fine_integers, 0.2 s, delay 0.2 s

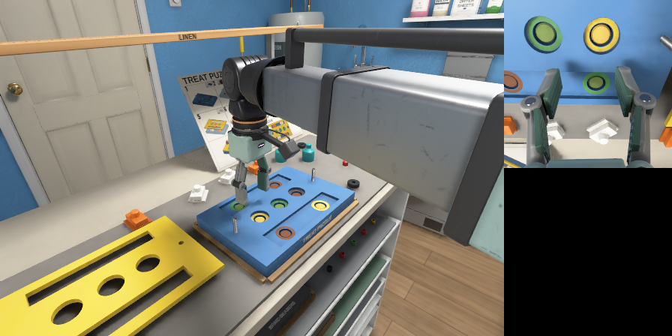R 706 -191 81, 0 0 -100, -6 100 0, 55. Camera 355 143 387, 64 -61 -46, -71 -71 -4
70584,-19068,8121,-895,31364,39,5525

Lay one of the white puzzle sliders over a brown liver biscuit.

80584,-23855,8363,-3194,31254,38,6652
